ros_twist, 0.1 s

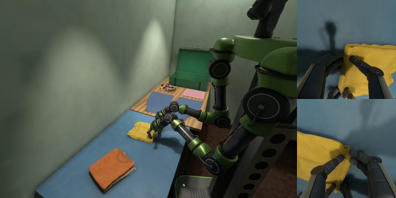R 423 -252 21, 19 1 -98, -98 -7 -19, 12, tips 0 -14 146, 12 14 147, -12 14 147. L 455 -131 20, 19 -5 -98, 95 -24 20, 12, tips 0 16 146, 12 -13 147, -12 -14 147. Base. Camera 449 640 742, 5 -89 -46, -100 -7 2

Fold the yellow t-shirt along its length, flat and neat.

right_twist: {linear: {x: 0.018, y: 0.000, z: 0.002}, angular: {x: 0.00, y: 0.00, z: 0.00}}
right_gripper: {position: 0.007}
right_thumb: {thumb_x: 0.000, thumb_y: 0.000, thumb_z: 0.000}
right_index: {index_x: 0.000, index_y: -0.019, index_z: -0.008}
right_middle: {middle_x: 0.000, middle_y: -0.021, middle_z: -0.009}
left_twist: {linear: {x: 0.013, y: -0.005, z: -0.009}, angular: {x: 0.00, y: 0.00, z: 0.00}}
left_gripper: {position: 0.000}
left_thumb: {thumb_x: 0.000, thumb_y: -0.012, thumb_z: 0.000}
left_index: {index_x: 0.000, index_y: 0.012, index_z: 0.001}
left_middle: {middle_x: 0.000, middle_y: 0.012, middle_z: 0.001}
cmd_vel: {linear: {x: 0.000, y: 0.000}, angular: {z: 0.00}}
